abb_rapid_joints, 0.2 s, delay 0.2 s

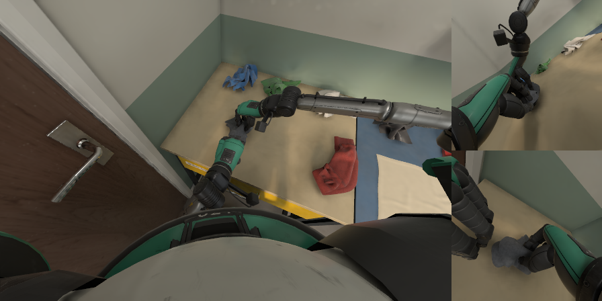R joints 69 61 -91 112 56 -33 18, 458 -127 835, 4 6 -100, 71 70 7, 9, tips 16 30 125, 20 54 126, 4 53 126, -13 48 122, -28 49 109. L joints -7 17 -53 121 -41 -38 44, 347 -94 852, 50 -28 -82, -72 39 -58, 2, tips 15 -38 124, 21 -55 126, 4 -55 125, -13 -55 121, -28 -58 109. Torso joints 284. Base. Head -8 57. Camera 103 -9 1320, 46 -7 -88, -13 -99 1
T_ROB_R: MoveAbsJ [68.6,60.5,-91.4,112.2,56.3,-32.8,18.3], vmax, fine, tool0;
T_ROB_R: g_MoveTo 8.7;
T_ROB_R: Set_thumb [15.7,29.7,125.3];
T_ROB_R: Set_index [20.3,54.2,126.4];
T_ROB_R: Set_middle [4.1,52.5,125.7];
T_ROB_R: Set_ring [-12.8,47.7,122.1];
T_ROB_R: Set_little [-27.8,48.9,109.5];
T_ROB_L: MoveAbsJ [-7.5,16.7,-52.6,121.1,-41.5,-37.8,43.8], vmax, fine, tool0;
T_ROB_L: g_MoveTo 1.9;
T_ROB_L: Set_thumb [15.2,-38.3,124.4];
T_ROB_L: Set_index [20.9,-55.4,125.6];
T_ROB_L: Set_middle [4.0,-54.9,125.0];
T_ROB_L: Set_ring [-12.8,-55.5,121.4];
T_ROB_L: Set_little [-27.8,-58.4,109.2];
Set_torso [284.2];
Set_base [0.0,0.0,0.0];
Set_head [-7.5,57.4];

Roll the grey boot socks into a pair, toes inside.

T_ROB_R: MoveAbsJ [75.2,49.6,-91.4,104.1,66.1,-50.6,16.1], vmax, fine, tool0;
T_ROB_R: g_MoveTo 0.1;
T_ROB_R: Set_thumb [17.7,55.8,116.2];
T_ROB_R: Set_index [20.0,38.4,120.4];
T_ROB_R: Set_middle [4.1,45.5,122.7];
T_ROB_R: Set_ring [-12.7,47.1,121.8];
T_ROB_R: Set_little [-27.7,49.2,109.4];
T_ROB_L: MoveAbsJ [-7.5,16.7,-52.6,121.1,-41.5,-37.7,43.8], vmax, fine, tool0;
T_ROB_L: g_MoveTo 2.2;
T_ROB_L: Set_thumb [15.3,-38.1,124.4];
T_ROB_L: Set_index [20.8,-55.6,125.0];
T_ROB_L: Set_middle [4.0,-55.0,125.1];
T_ROB_L: Set_ring [-12.8,-55.6,121.4];
